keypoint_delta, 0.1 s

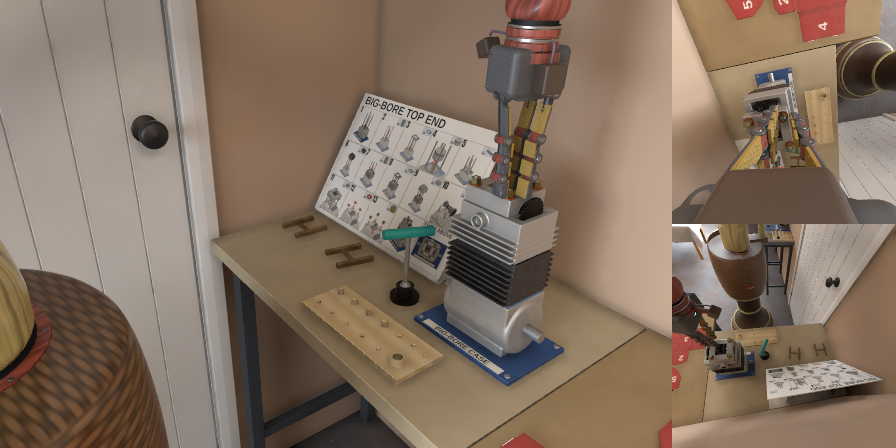R 238 279 705, 0 100 0, -89 0 -45, 18. Base. Camera 562, 0 44 90, 100 0 0

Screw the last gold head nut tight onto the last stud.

R501500500487500513512500485
